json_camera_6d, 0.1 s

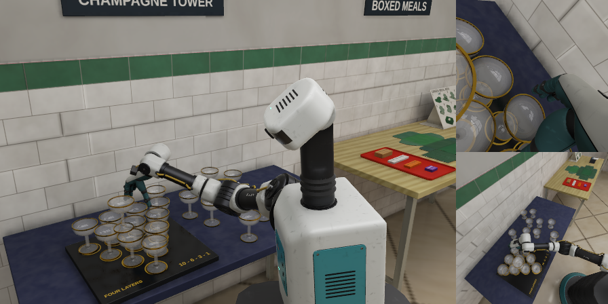R -341 182 1470, 0 94 33, -85 -17 50, 96, tips 15 -12 123, 21 104 125, 4 107 126, -12 107 122, -28 105 102. Base. Camera 825, 0 -94 -33
{"arm": {"position": [-0.341, 0.182, 1.470], "rotation": [-0.525, 0.280, -0.803, -0.851, -0.172, 0.497], "gripper": 0.096, "thumb": [0.015, -0.012, 0.123], "index": [0.021, 0.104, 0.125], "middle": [0.004, 0.107, 0.126], "ring": [-0.012, 0.107, 0.122], "little": [-0.028, 0.105, 0.102]}, "base": [0.000, 0.000, 0.000]}

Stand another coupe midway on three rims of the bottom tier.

{"arm": {"position": [-0.342, 0.183, 1.469], "rotation": [-0.525, 0.280, -0.804, -0.851, -0.171, 0.497], "gripper": 0.096, "thumb": [0.015, -0.012, 0.123], "index": [0.021, 0.106, 0.124], "middle": [0.004, 0.107, 0.126], "ring": [-0.012, 0.107, 0.122], "little": [-0.028, 0.105, 0.102]}, "base": [-0.002, -0.002, -0.009]}
